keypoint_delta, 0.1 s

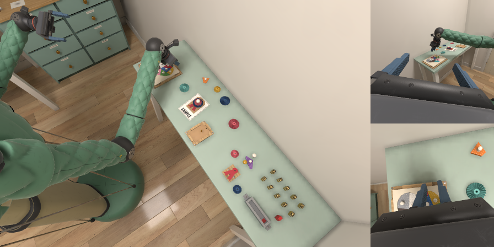R -63 856 737, 41 85 33, 62 0 -78, 27. L -602 669 790, 99 7 -12, -14 37 -92, 110. Base. Camera 936, -1 92 38, 100 1 0

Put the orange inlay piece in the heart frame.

R551500481503499498501499496 L500500500 B500500500
